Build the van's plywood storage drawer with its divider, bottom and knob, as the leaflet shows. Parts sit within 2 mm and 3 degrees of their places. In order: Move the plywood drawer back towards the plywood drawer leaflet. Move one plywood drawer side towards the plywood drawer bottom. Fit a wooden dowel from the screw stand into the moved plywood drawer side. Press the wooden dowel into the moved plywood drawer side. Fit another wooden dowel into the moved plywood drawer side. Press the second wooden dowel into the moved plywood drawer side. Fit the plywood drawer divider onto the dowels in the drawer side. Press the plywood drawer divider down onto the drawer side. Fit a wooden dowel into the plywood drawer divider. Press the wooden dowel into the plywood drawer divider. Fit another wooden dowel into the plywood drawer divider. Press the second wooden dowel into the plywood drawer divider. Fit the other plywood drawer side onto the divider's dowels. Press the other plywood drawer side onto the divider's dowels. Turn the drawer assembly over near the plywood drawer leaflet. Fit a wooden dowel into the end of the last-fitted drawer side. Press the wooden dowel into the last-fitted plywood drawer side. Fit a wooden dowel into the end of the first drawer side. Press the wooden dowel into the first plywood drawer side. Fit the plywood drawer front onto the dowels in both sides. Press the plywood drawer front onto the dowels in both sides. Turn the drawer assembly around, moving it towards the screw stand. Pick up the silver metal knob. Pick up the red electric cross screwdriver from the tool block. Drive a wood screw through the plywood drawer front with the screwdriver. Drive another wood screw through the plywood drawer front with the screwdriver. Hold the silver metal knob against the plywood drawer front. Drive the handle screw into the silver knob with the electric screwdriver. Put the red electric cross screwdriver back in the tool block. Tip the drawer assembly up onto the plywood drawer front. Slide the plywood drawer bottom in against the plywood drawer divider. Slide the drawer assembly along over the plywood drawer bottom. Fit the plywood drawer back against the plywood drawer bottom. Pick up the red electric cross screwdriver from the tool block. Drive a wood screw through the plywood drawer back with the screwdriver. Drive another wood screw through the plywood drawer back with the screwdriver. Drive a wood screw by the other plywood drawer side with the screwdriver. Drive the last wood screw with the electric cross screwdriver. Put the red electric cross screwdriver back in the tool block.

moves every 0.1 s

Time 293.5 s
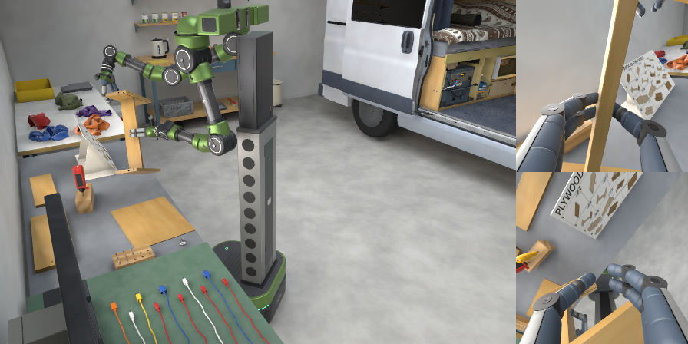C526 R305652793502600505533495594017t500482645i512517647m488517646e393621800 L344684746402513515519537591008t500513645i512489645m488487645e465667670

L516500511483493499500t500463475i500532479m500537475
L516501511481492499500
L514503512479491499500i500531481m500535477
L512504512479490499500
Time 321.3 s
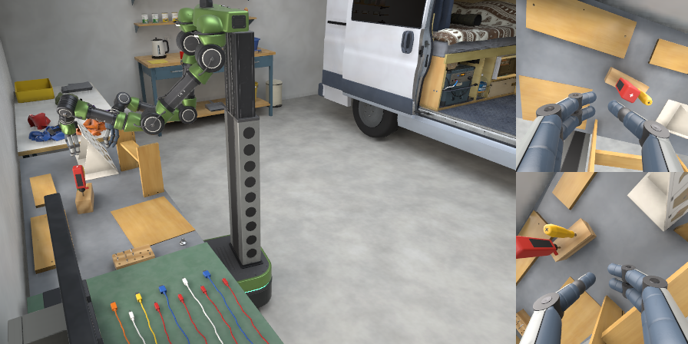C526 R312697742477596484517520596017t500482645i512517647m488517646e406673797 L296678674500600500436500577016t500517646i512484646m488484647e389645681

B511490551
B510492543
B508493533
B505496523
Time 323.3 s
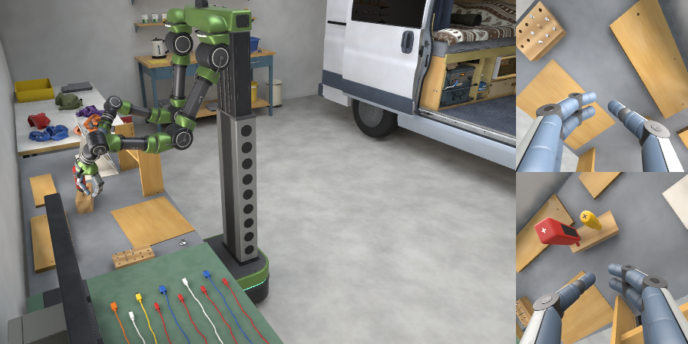C526 R310697722480596480502521598017t500482645i512517647m488517646e394673791 L333705622500600501402500519016t500517646i512483646m488484647e417660671

L545541453499477500500
L545541452499476500500
L545542453499476500500
L545541452499476500500
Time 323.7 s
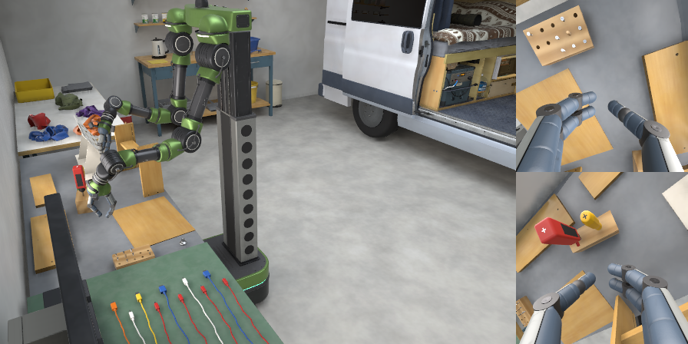C526 R310697722480596480502521598017t500482645i512517647m488517646e394673791 L348720605500600500401500490016t500517646i512484646m488484647e426663669

L545541453500477500500
L544541453499477500500
L541538457499478500500
L537533462499480500500
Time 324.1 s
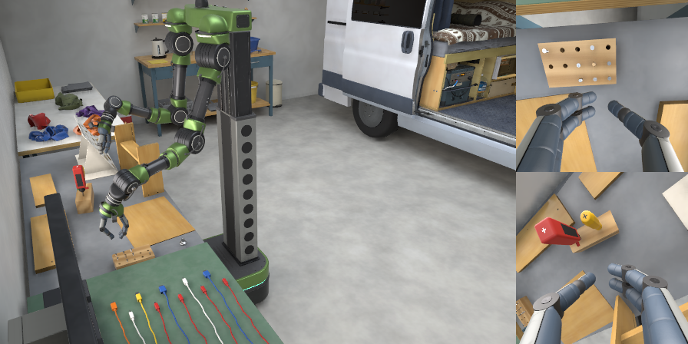C526 R310697722480596480502521598017t500482645i512517647m488517646e394673791 L363735589500600501407500463016t500517646i512483646m488484647e430662664

L528525471499485500500
L520517479499490500500
L511509489499494500500
L505503496
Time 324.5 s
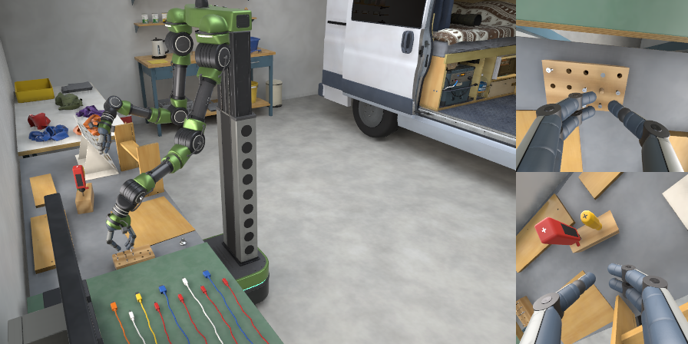C526 R310697722480596480502521598017t500482645i512517647m488517646e394673791 L370741581500600500412500452016t500517646i512483646m488484647e431661660

hold
L501499501
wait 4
L500499502
hold
hold
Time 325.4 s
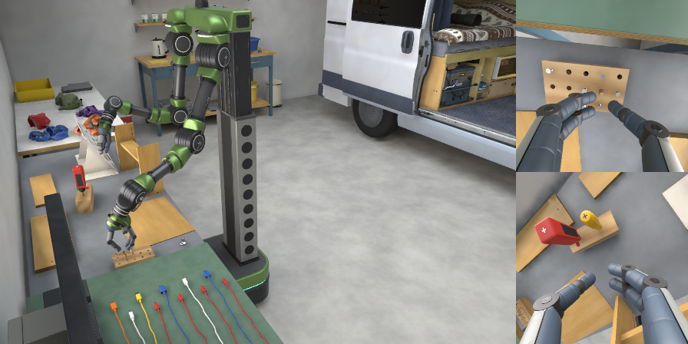C526 R310697722480596480502521598017t500482645i512517647m488517646e394673791 L370741581500600500413500451016t500517646i512483646m488484647e431661660

hold
L501506502
L501513502
L501517502
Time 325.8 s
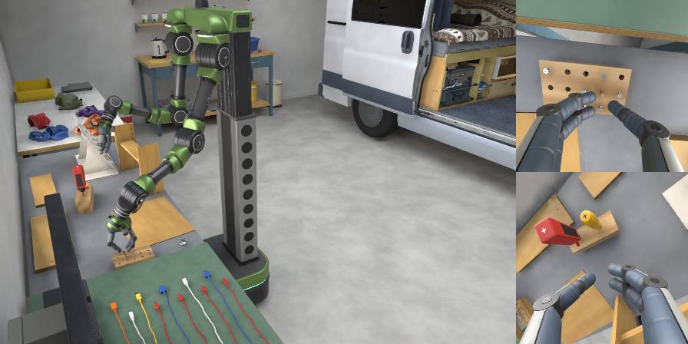C526 R310697722480596480502521598017t500482645i512517647m488517646e394673791 L370744582500600500413500451016t500517646i512484646m488484647e431660659

L501516501500500500500
L502513502
L501510501
L501506501
